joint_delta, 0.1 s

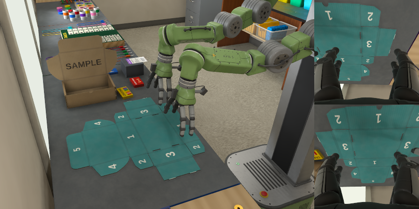R joints -12 45 21 33 32 -106 -44, 709 -64 921, 19 0 -98, 0 100 0, 126, tips 18 -74 147, 18 74 147, -18 74 147, -18 -74 147. L joints -7 43 14 44 36 -112 -46, 704 133 911, 17 -1 -99, -1 100 -1, 126, tips 18 74 147, 18 -74 147, -18 -74 147, -18 74 147. Torso joints 729. Base. Camera 1074 898 1534, -30 -78 -55, -94 35 0

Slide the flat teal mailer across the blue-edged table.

R504504496498501504494500t500500500i500500500m500500500r500500500 L496507494493495505500500 B491517498
